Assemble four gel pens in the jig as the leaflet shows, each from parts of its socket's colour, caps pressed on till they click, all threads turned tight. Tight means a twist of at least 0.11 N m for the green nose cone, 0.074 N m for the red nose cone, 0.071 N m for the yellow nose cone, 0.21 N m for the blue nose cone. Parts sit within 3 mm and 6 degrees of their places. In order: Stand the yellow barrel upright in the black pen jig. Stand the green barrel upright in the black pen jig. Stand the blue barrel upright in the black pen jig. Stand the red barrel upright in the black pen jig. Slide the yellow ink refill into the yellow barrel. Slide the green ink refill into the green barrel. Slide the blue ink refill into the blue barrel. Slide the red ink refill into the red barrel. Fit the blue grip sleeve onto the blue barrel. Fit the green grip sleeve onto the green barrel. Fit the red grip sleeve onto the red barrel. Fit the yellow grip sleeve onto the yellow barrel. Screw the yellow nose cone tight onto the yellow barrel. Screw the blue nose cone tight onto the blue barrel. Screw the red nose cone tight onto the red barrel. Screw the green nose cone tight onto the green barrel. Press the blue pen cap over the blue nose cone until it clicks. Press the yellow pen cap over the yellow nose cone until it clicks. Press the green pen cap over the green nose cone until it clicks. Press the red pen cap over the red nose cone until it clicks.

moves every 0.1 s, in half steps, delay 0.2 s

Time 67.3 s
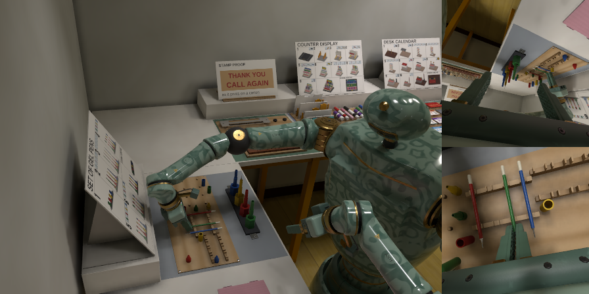C532 R484725477541591511526500403005e521656508 L564680437467570563412500453080e621666346

R508448501494492497500
R520436503485482492500
R536430503470462483500
R554432506455444477500
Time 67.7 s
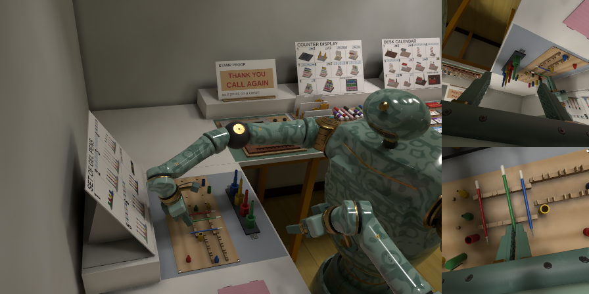C532 R485718477541590510530497405005e521652510 L564680437467570563412500453080e621666346

R564434508443434475500
R570434508437432476500
R570434506433434478500
R568434506430434481500
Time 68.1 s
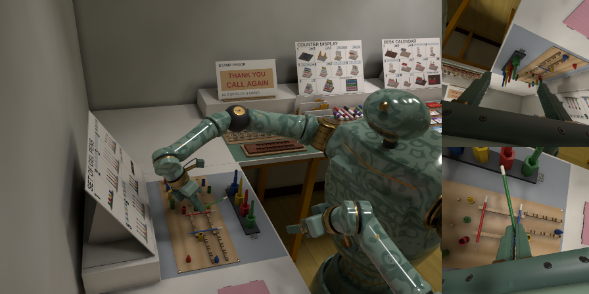C532 R496704478552585499561462430005e521643523 L564680437467570563412500453080e621666346

R568434506427436485500
R568432506423440488500
R568432506421444490500
R568432508418446494500
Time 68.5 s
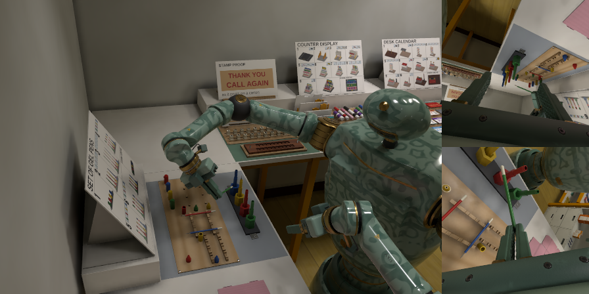C532 R510691479565575486574434491005e523640538 L564680437467570563412500453080e621666346

R568432508417448498500
R566432506415452501500
R566432506413456503500
R564436508412460505500e525512550
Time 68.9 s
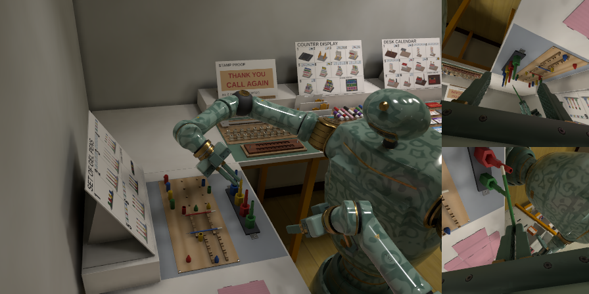C532 R524677481575561474563446556005e527642551 L564680437467570563412500453080e621666346

R554456506424470505500
R540480504443478506500
R522510503467488503500
R508526501
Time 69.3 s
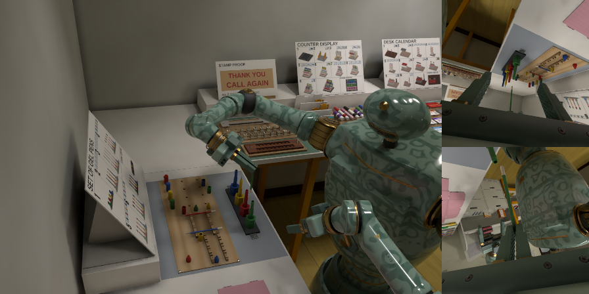C532 R536666482581545463545491589005e532645561 L564680437467570563412500453080e621666346

R502522500
hold
hold
hold
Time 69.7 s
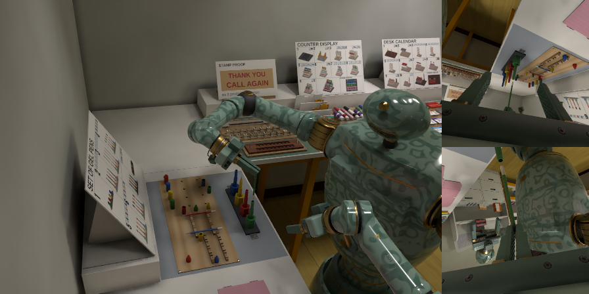C532 R538670482582542462542500591005e533648563 L564680437467570563412500453080e621666346

R502504500
R502510500498500502500
R504514501
R502512502
R502510500
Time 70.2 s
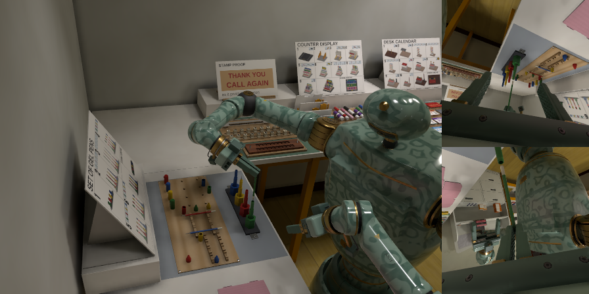C532 R538671482582543462542500591005e533648564 L564680437467570563412500453080e621666346

R502508500
R502504500
hold
hold
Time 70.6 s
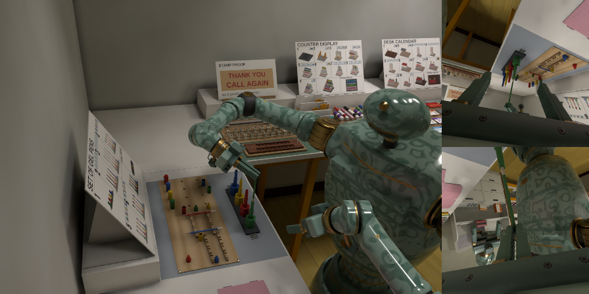C532 R538673482582543462542501591005e533649564 L564680437467570563412500453080e621666346

R500510500
R500522500
R502538500
R502550500
R502558500
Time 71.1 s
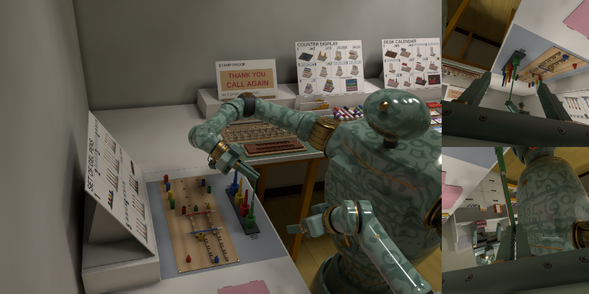C532 R538676482582543462542501591005e533650564 L564680437467570563412500453080e621666346

R500560500
R500558502
R500554502
R500538500
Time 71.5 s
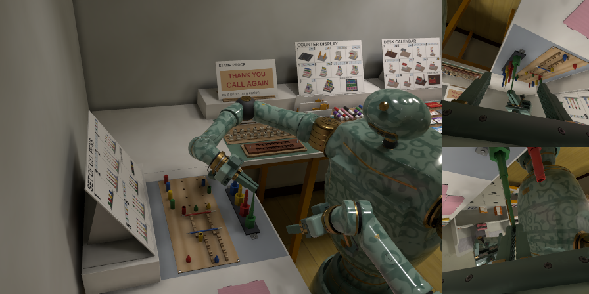C532 R538687482582542462542501591005e533654563 L564680437467570563412500453080e621666346

R502522500
R502510500
hold
hold
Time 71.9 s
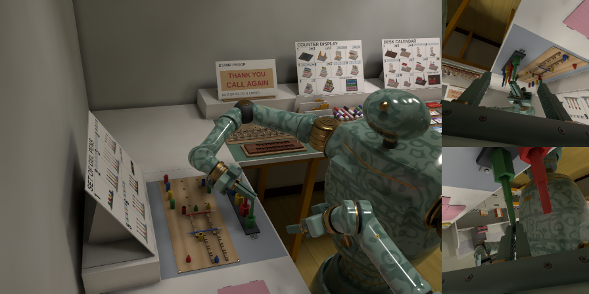C532 R538696482582542461542501591005e532656562 L564680437467570563412500453080e621666346

hold
R502498500500500500510
hold
hold
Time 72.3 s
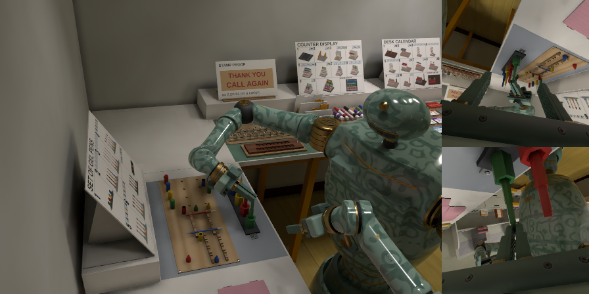C532 R538696482582543461542501591007e532657562 L564680437467570563412500453080e621666346

hold
hold
hold
R500490500
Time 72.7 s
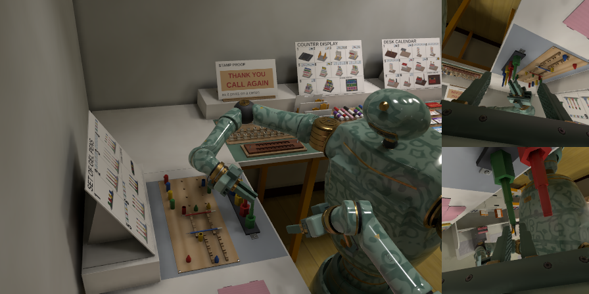C532 R538696482582543461542501591015e532657562 L564680437467570563412500453080e621666346

R500476500
R498460500504502501500e502480502
R494448499510504500500
R482456495529510496500
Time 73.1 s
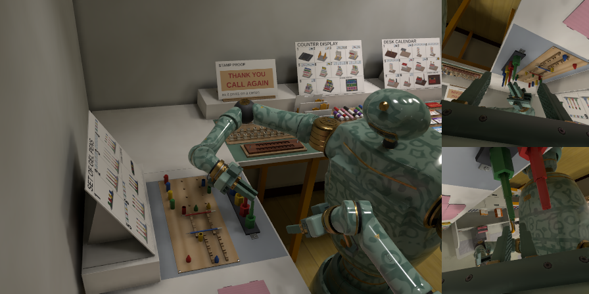C532 R538693482582543461542501591015e532656563 L564680437467570563412500453080e621666346

R465484491554520492500
R449510486574530491500
R440526485584538492500
R436532484590544495500
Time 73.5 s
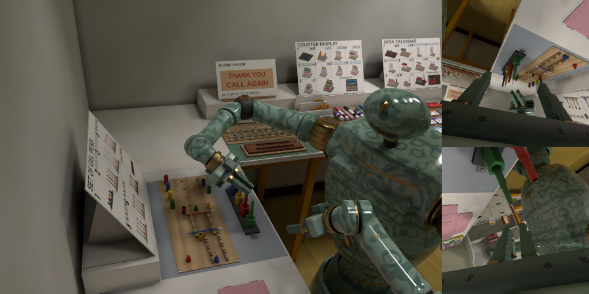C532 R533687481579550466551475582015e531651560 L564680437467570563412500453080e621666346

R434534484591550498500e474472429
R434536484589554501500e478472428
R434534484584558507500e482474429
R434534484581562510500
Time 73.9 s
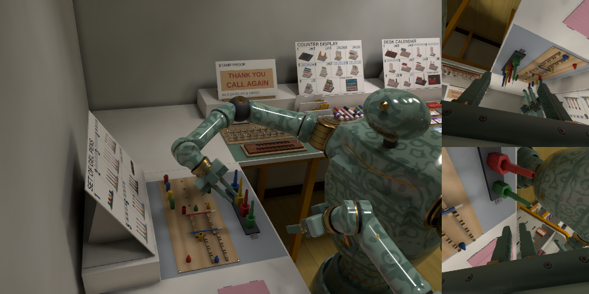C532 R519694478572566479569434530015e525646547 L564680437467570563412500453080e621666346

R433534486581564512500
R433536486577566516500
R432534484574570519500
R431534486571572525500
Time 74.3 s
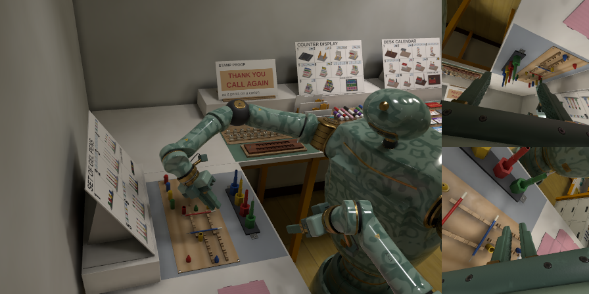C532 R505701474561579492571442459015e522642531 L564680437467570563412500453080e621666346

R431532486567574528500
R441536487553564526500e503532430
R459542492535546519500
R478538497521526511500
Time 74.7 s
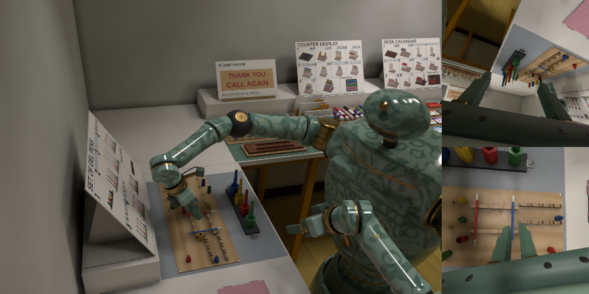C532 R490707471546589507541486410015e521643513 L564680437467570563412500453080e621666346

R492520499
R500506500502502502500
hold
R500498500
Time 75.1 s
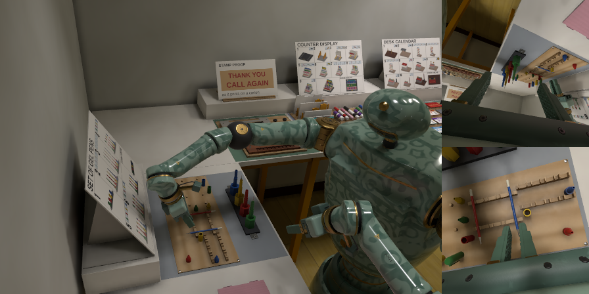C532 R486713470541591511526500403015e522649505 L564680437467570563412500453080e621666346

R500508500
R500526500
R500542500
R500550500
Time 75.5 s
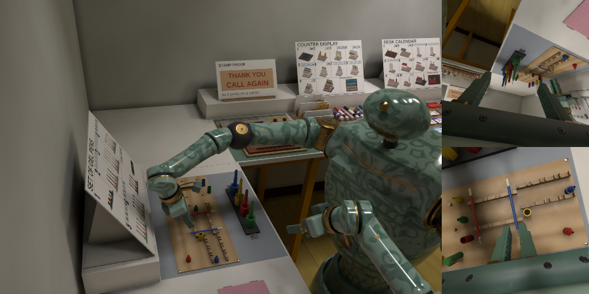C532 R486715470541591511526500403015e522650505 L564680437467570563412500453080e621666346

R500544500
R502530502
R500514500
R500504500
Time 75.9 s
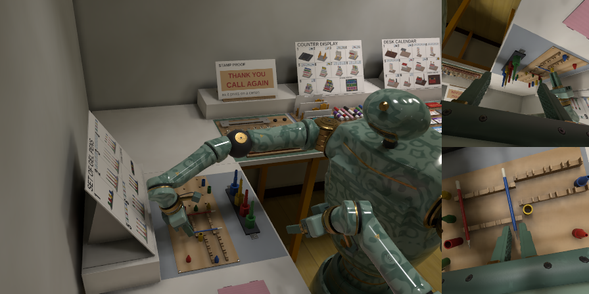C532 R486724470541591511526500403015e522656503 L564680437467570563412500453080e621666346

hold
hold
hold
R502500500500500500485
hold
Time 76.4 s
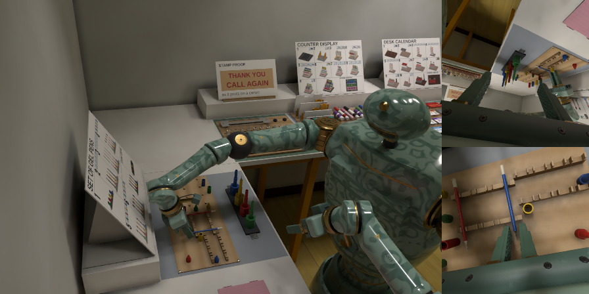C532 R486725470541591511526500403015e522657502 L564680437467570563412500453080e621666346

hold
hold
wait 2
R500482502
R500464502
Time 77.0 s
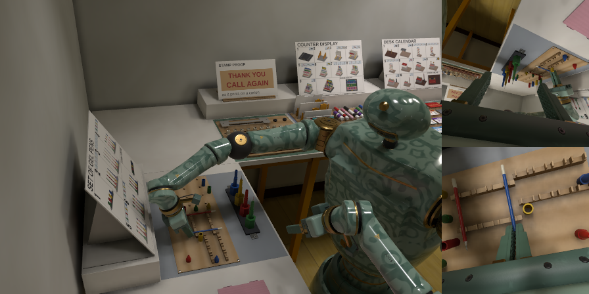C532 R486725470541591511526500403005e522657502 L564680437467570563412500453080e621666346

R502444502498498500500
R507430507494494497500
R515424519483482493500
R525428532472470488500
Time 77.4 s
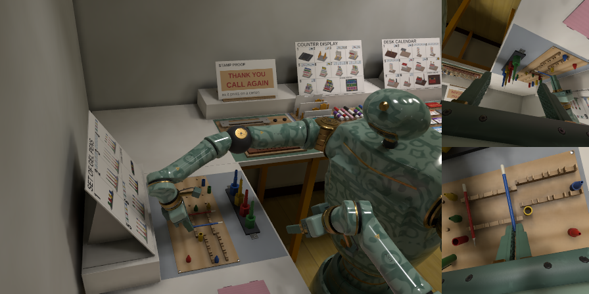C532 R486717470541591511527499404005e522653504 L564680437467570563412500453080e621666346

R539434550456454481500
R549436564442440479500
R556436573432434482500
R557436575428432483500
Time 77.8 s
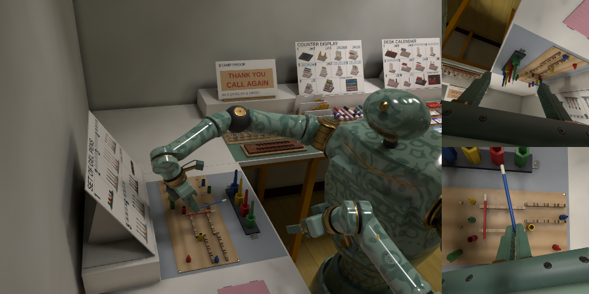C532 R492703478547588500549474417005e521642520 L564680437467570563412500453080e621666346

R557436575425434489500
R556436573420436492500
R555436575417440498500
R555436575417442502500
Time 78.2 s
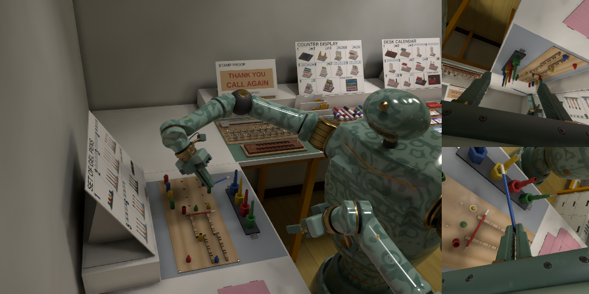C532 R503690494559578481573438472005e526639546 L564680437467570563412500453080e621666346

R555436575414446507500
R555434575412450509500
R553434577411454513500
R551438574412460517500
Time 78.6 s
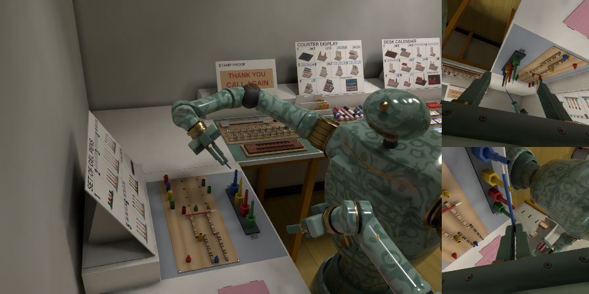C532 R515677509568563464573445541005e536642567 L564680437467570563412500453080e621666346

R545456563422468519500
R537478550437476517500
R522506530462486508500
R508526511486494502500
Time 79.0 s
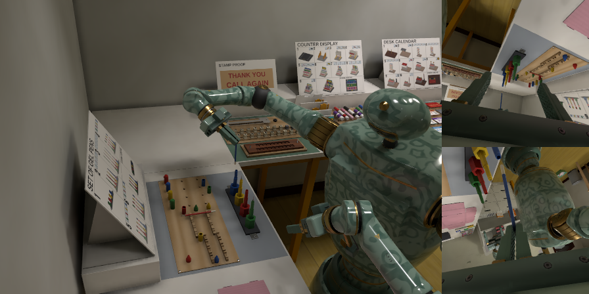C532 R525666523573546450561490579005e548649581 L564680437467570563412500453080e621666346

R502524502
R500510500
hold
hold
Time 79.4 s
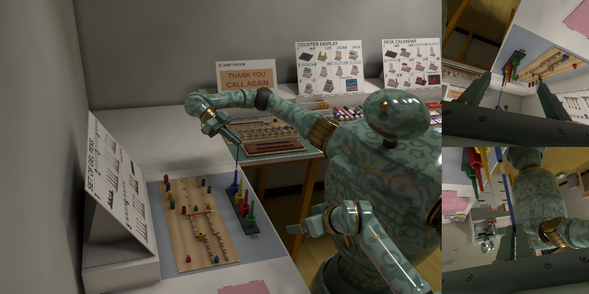C532 R526670526574542448557500582005e552652584 L564680437467570563412500453080e621666346

R502504500
R502508498498500502500
R502512498
R502512500
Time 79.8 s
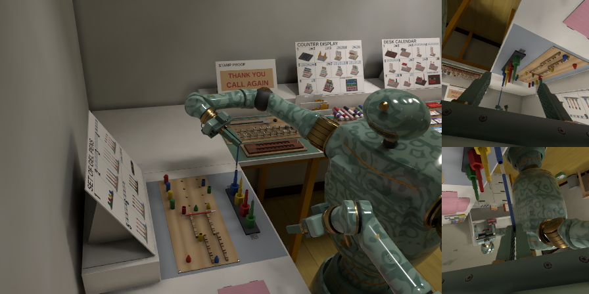C532 R526671526574542448557500582005e552652584 L564680437467570563412500453080e621666346

R502508500
R500506500
hold
hold
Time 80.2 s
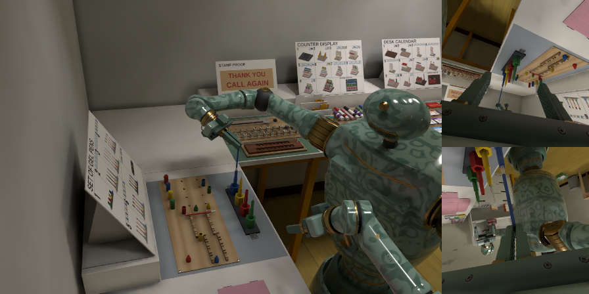C532 R527673525574542447557501582005e552653584 L564680437467570563412500453080e621666346

hold
R502508500
R502522500
R502540500
R500552500
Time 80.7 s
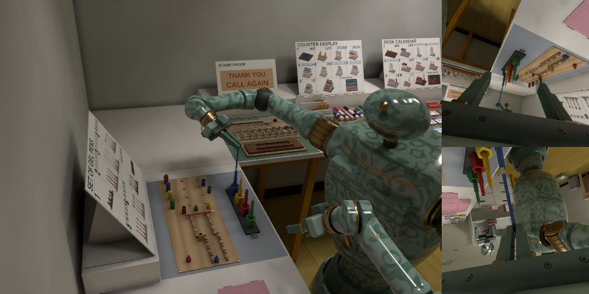C532 R526674525574542448557501582005e552653584 L564680437467570563412500453080e621666346

R500558500
R500560500
R502558502
R502554502
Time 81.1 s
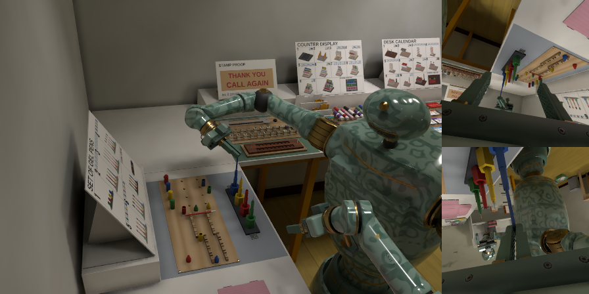C532 R526684525574542448557501582005e551654584 L564680437467570563412500453080e621666346

R500540500
R500524500
hold
hold
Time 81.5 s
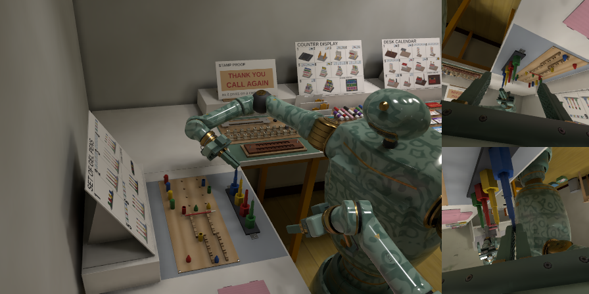C532 R526695525574542448557501582005e550655582 L564680437467570563412500453080e621666346

R500498500502500500500
hold
hold
R502500500500500500510
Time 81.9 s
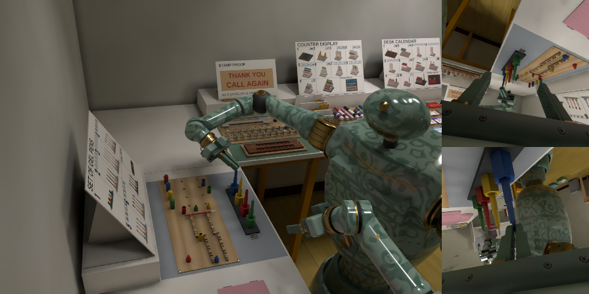C532 R526696525574542448557501582005e550655582 L564680437467570563412500453080e621666346

hold
hold
hold
hold
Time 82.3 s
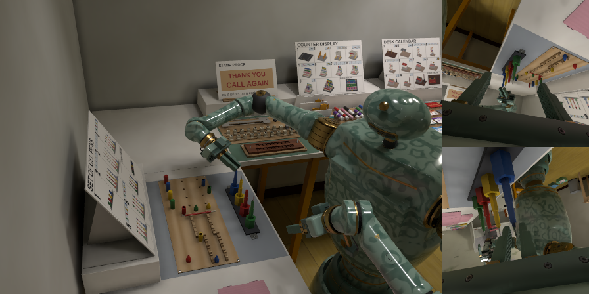C532 R526696525574543448557501582015e550655582 L564680437467570563412500453080e621666346

hold
R500496500
R500484500
R500468500
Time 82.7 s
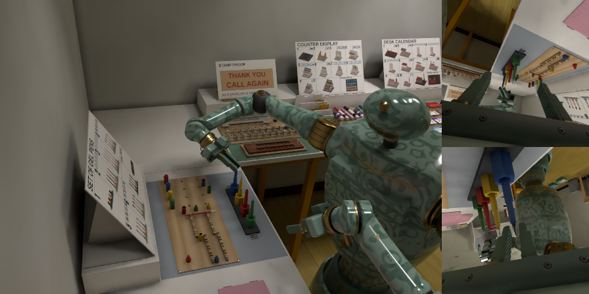C532 R526696525574543448557501582015e550655582 L564680437467570563412500453080e621666346

R498454498504502499500
R495450493515506496500
R483470481538512490500
R470496471559520483500
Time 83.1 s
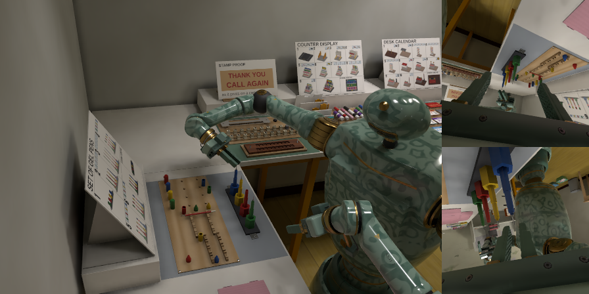C532 R526690525574543448558499582015e551654583 L564680437467570563412500453080e621666346

R461518462576530479500
R458530459584538482500
R456534459587544487500e449472446
R454534459587548489500
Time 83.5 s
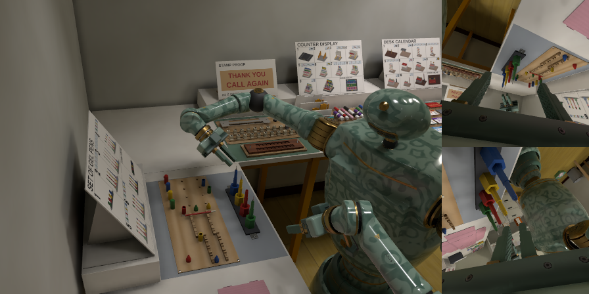C532 R520688520572554457566464565015e544651577 L564680437467570563412500453080e621666346

R452534458586552493500
R452536458583554496500
R452534458581558502500
R454532459578562508500
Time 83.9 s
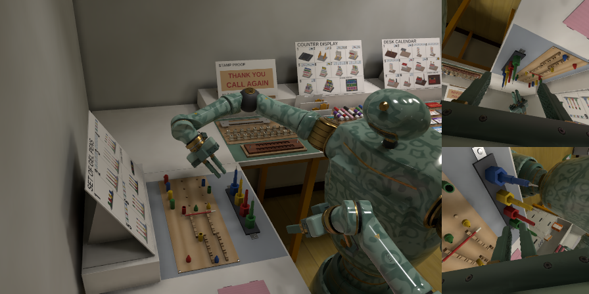C532 R511696511566570473574433507015e534646565 L564680437467570563412500453080e621666346

R453532461575564511500
R451532460573566515500
R450534458570568521500
R453534461563566522500
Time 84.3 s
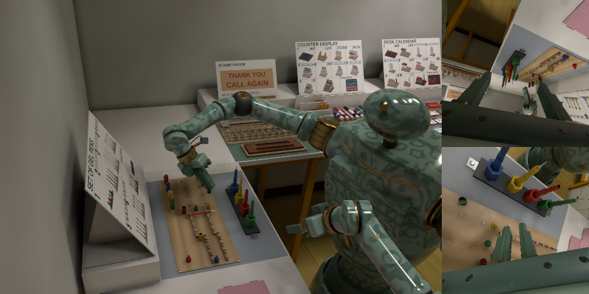C532 R500703502555583491564451440015e527643550 L564680437467570563412500453080e621666346

R466538471548552519500
R478538483528532514500
R491526495513516508500
hold
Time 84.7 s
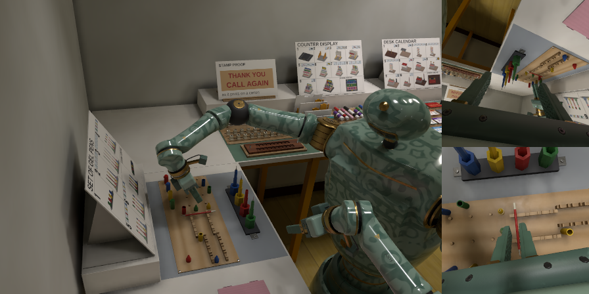C532 R491710494543590509532494405015e522644534 L564680437467570563412500453080e621666346

hold
hold
R500518500
R500536500498498500500
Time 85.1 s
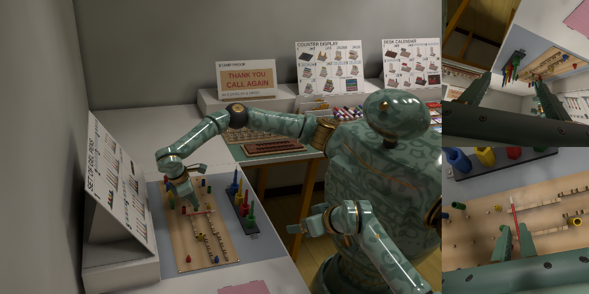C532 R490713494541591511525500403015e521646532 L564680437467570563412500453080e621666346

R500548500
R500548500
R502538500
R502524500
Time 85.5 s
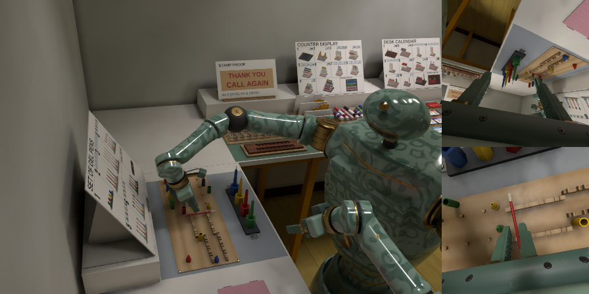C532 R490720493541591511526499403015e521650532 L564680437467570563412500453080e621666346

hold
hold
hold
R500500500500500500485
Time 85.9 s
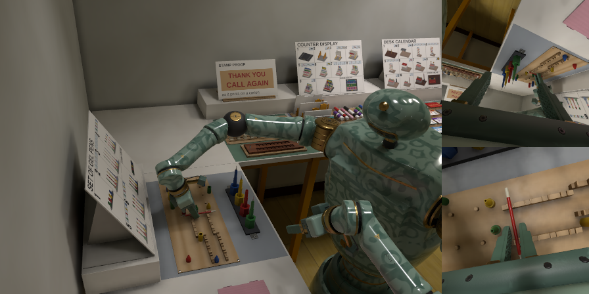C532 R490725493541591511526499403015e521653531 L564680437467570563412500453080e621666346

hold
hold
R502498502
hold
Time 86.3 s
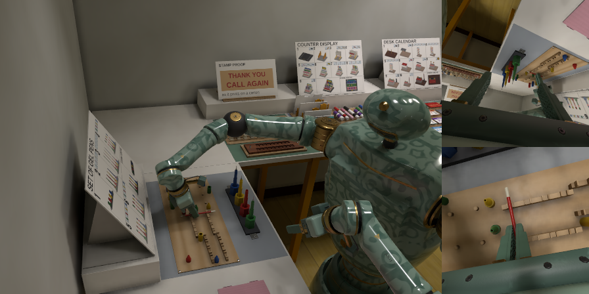C532 R490726493541591510526499403004e521653531 L564680437467570563412500453080e621666346

hold
hold
R503482490
R507468479
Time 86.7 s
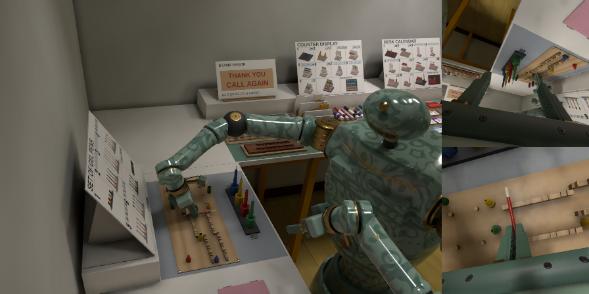C532 R490725493541591510526499403005e521653531 L564680437467570563412500453080e621666346

R511484467e499520494
R512510463e499556492
R508522477e501550494
R503516490e501524496
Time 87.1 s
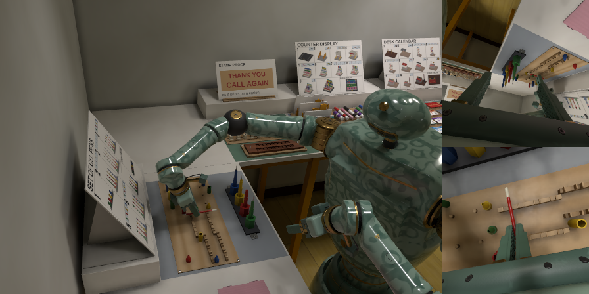C532 R491722489541591511526499404005e521653530 L564680437467570563412500453080e621666346

R502506498
hold
hold
R500500502500500500511
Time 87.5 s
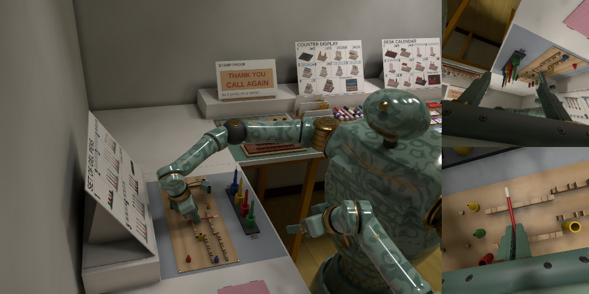C532 R492725486541591511526499403005e521660529 L564680437467570563412500453080e621666346

hold
hold
hold
hold
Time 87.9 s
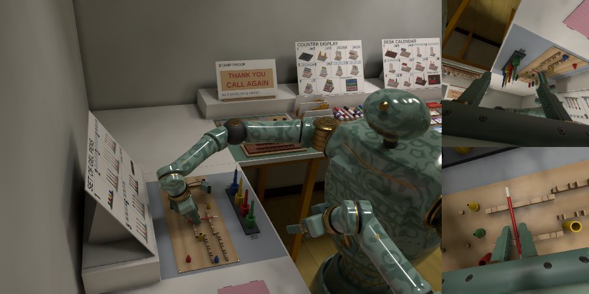C532 R492725486541591511526499403016e521660529 L564680437467570563412500453080e621666346

hold
R502494500
R500480500
R494460499
R475440494
R455432487
R457458488
